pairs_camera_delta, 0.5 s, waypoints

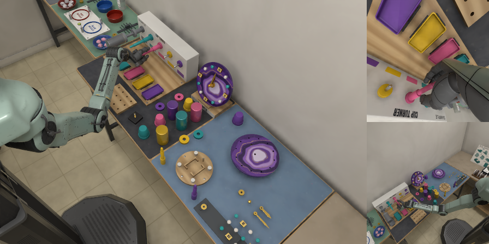R -203 -378 1583, 63 -56 54, -35 43 84, 34, tips 19 29 149, 31 82 150, 8 83 149, -13 48 79. Base. Camera 1210, 1 -57 -82

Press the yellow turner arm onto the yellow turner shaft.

position x=-40 y=+29 z=-20 rotation rx=+0.1 ry=+0.1 rz=+0.0 grip=+1 thumb thumb_x=+0 thumb_y=-1 thumb_z=-1 index index_x=+0 index_y=+0 index_z=-1 middle middle_x=+0 middle_y=+0 middle_z=+0 ring ring_x=+0 ring_y=+0 ring_z=+0 | base forward=+0 left=+0 turn_left=+0.0
